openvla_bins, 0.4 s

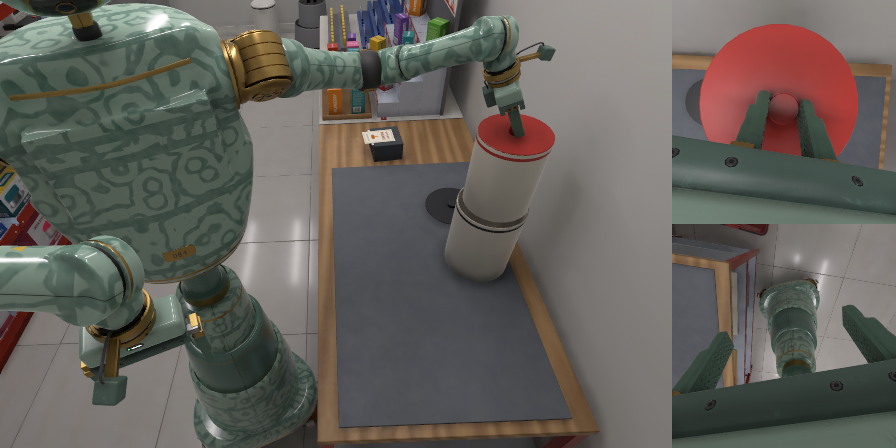R -237 199 565, 4 69 73, -92 31 -25, 110. L 396 -213 895, 48 65 59, -16 72 -67, 29. Base. Camera 982, -4 -69 -72

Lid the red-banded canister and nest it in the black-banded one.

128 128 128 128 128 128 255 129 146 147 129 126 129 0 128 128 128
